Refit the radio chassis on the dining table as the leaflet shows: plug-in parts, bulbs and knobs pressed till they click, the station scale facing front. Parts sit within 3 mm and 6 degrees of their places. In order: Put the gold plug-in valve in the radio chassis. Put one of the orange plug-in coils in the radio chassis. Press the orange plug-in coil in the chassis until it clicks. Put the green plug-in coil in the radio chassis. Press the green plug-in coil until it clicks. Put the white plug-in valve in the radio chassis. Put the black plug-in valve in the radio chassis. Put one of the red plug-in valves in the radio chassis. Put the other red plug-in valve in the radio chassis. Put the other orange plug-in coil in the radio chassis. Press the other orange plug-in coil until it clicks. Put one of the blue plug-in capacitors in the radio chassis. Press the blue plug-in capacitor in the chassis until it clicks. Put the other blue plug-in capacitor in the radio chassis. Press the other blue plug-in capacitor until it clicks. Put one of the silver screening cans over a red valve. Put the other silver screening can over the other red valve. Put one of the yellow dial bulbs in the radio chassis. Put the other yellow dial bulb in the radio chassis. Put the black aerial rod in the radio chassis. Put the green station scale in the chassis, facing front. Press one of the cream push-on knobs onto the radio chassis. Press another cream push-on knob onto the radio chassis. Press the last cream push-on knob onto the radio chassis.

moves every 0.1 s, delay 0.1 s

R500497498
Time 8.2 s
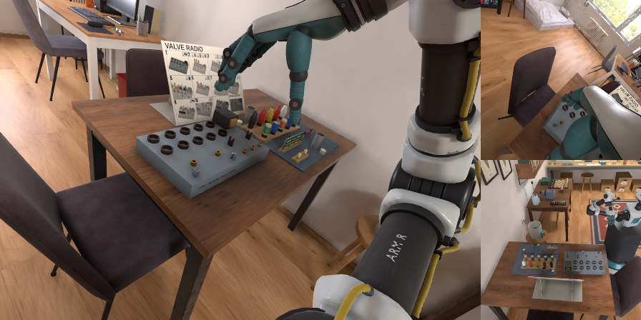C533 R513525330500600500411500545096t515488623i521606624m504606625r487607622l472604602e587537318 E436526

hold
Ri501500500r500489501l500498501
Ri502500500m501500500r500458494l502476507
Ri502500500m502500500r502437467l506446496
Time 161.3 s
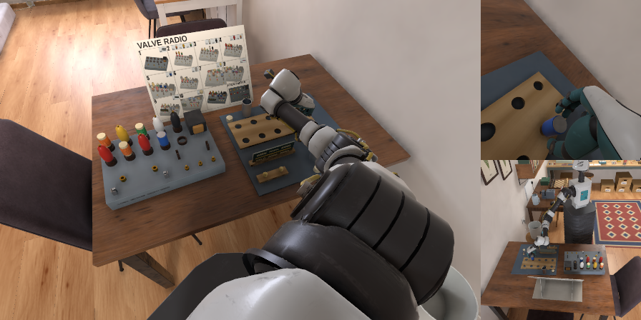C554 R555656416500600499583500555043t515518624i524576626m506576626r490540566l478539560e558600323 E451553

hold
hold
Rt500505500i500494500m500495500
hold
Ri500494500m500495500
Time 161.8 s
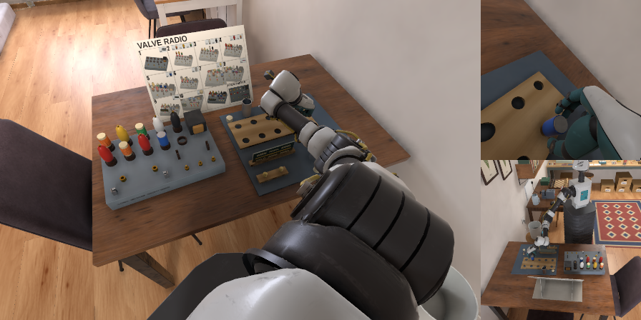C554 R555657416500600499583500555037t515520624i524573626m506573626r490540566l478539560e557601323 E451553

Rt500504500i500494500m500495500
Ri500494500m500495500
Rt500504500i500494500m500495500
Rt500501500i500499500m500494500
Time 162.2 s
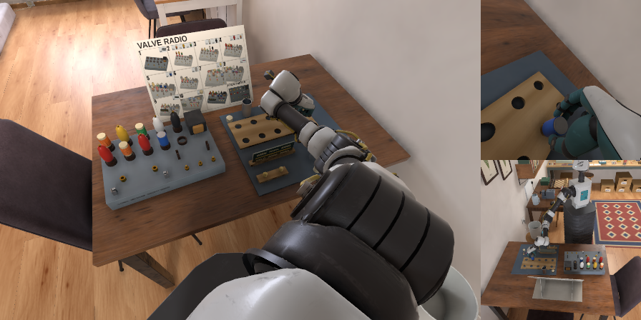C554 R555657416500600499583500555027t515524624i524566626m506567626r490540566l478539560e557601323 E451553

Rt500499500m500494500
Rt501507499i499495499m500497499r500500499
Rt501515497i499492498m500496497r500500497l501500497
R498491498t501511498i499495499m500499498
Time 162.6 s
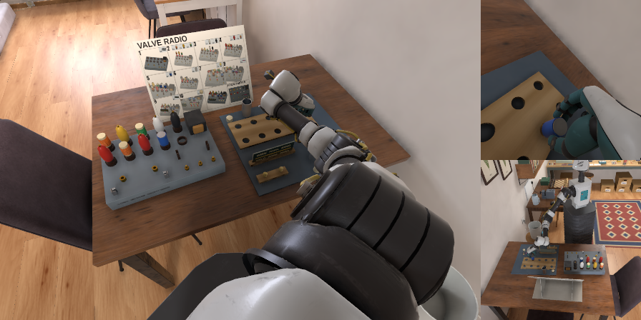C554 R555657416500600499583500555025t515524625i524564626m506564626r490540565l478539559e557601323 E451553

R495478498t501511497i499494498m500496498r500500497
R487470496501497500500t501513497i499493498m500495498r500500497l501501497
R475472492501494500500t501514497i499492498m500494498
R461479487500491500500r500500497l500500498
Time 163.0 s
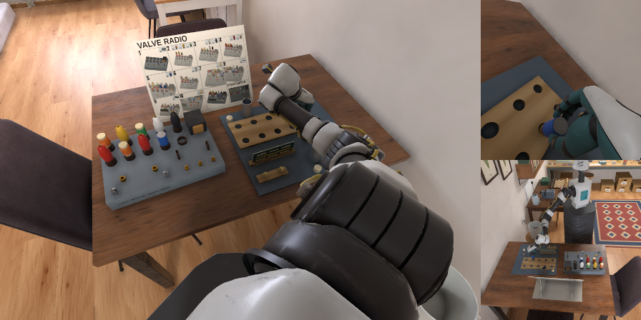C554 R552650415500600500582500558024t515525624i524564626m506565625r490540561l479540555e560598324 E451553

R451483485499489500500t501516496i498491497m500493497r500501497l500500498
R445486484499487500500t502518495i498490497m499492497l500500498
R443486484500486500500r500501498l500501498
R444486484500486500500r500501498
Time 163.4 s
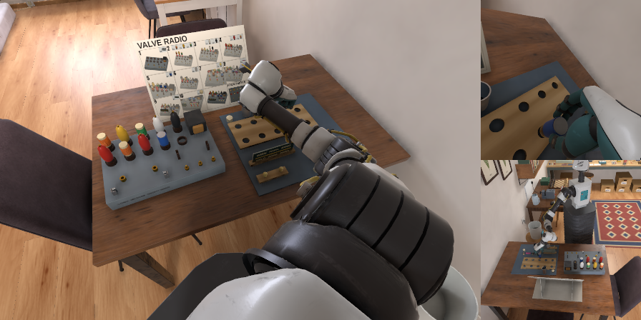C554 R533644410501600500572500570023t515526624i524564626m506565625r490541558l479540553e557602322 E451553

R443485484500486500500m500492497l500501499
R443486483500487500500
R443486483500487501500r500501499l500501499
R443486483500486501500
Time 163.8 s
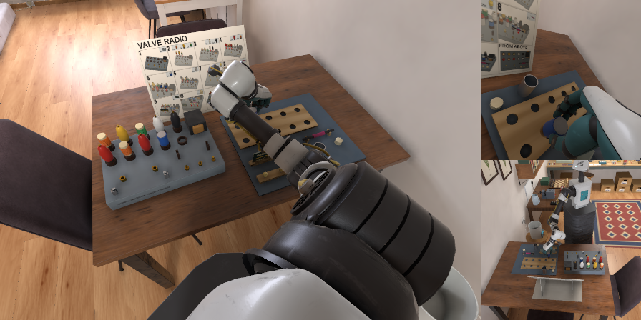C554 R510638403501600500558499582023t515526624i524564626m506565625r490541557l478541552e544611319 E451553

R445486484500486500500
R444486483500486500500
R444486483500487500500
R443486483500487500500
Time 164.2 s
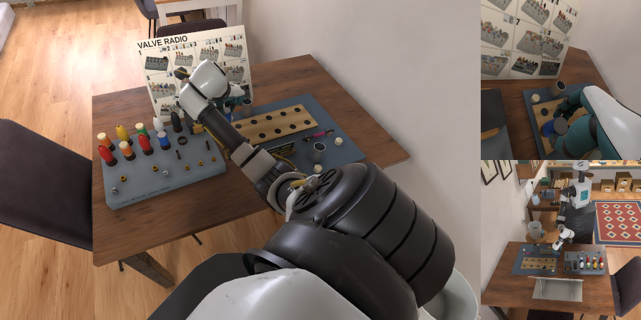C554 R488633397501600500541500591023t515526624i524564626m506565625r490542556l478542551e525616315 E451553

R443487483500487500500
R444490483500486500500
R444496483500486501500
R452506485500488501500
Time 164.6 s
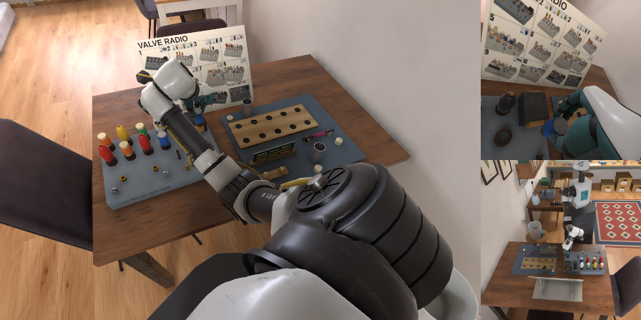C554 R466629391501600500523500597023t515526624i524564626m506565625r490542556l478542551e505617310 E451553

R461518488500491500500
R477527492500494500500
R489530495
R498524497
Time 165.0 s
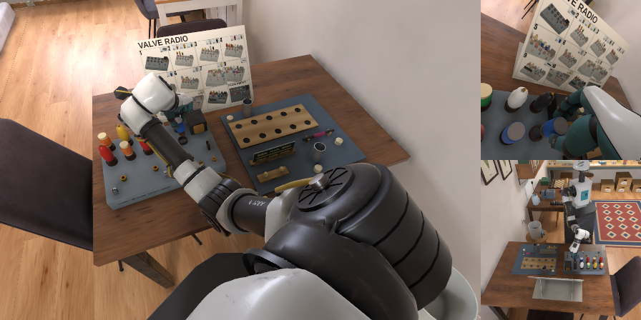C554 R452638387501600500512500599023t515526624i524564626m506565625r490542556l478542551e495616304 E451553

R500511499
hold
hold
hold
hold
